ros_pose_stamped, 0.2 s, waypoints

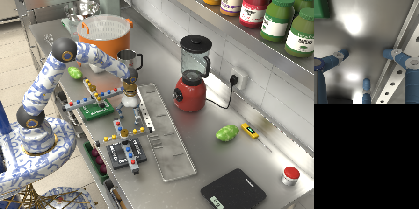R 506 -41 17, 0 0 -100, 87 -49 0, 78, tips 0 -48 146, 40 20 146, -42 24 146. Base. Camera 27 -1113 1107, 38 65 -65, 87 -49 2
pose: {position: {x: 0.5059, y: -0.0409, z: 0.0166}, orientation: {x: -0.862, y: -0.507, z: 0.001, w: 0.000}}
gripper: {position: 0.0779}
thumb: {thumb_x: 0.0000, thumb_y: -0.0479, thumb_z: 0.1464}
index: {index_x: 0.0402, index_y: 0.0204, index_z: 0.1463}
middle: {middle_x: -0.0415, middle_y: 0.0239, middle_z: 0.1464}
base: {forward: 0.0000, left: 0.0000, turn_left: 0.000}

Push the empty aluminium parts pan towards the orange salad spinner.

pose: {position: {x: 0.5180, y: -0.0451, z: 0.0154}, orientation: {x: -0.863, y: -0.505, z: 0.001, w: -0.001}}
gripper: {position: 0.0805}
thumb: {thumb_x: 0.0000, thumb_y: -0.0476, thumb_z: 0.1464}
index: {index_x: 0.0422, index_y: 0.0264, index_z: 0.1463}
middle: {middle_x: -0.0413, middle_y: 0.0237, middle_z: 0.1464}
base: {forward: 0.0001, left: 0.0001, turn_left: 0.000}
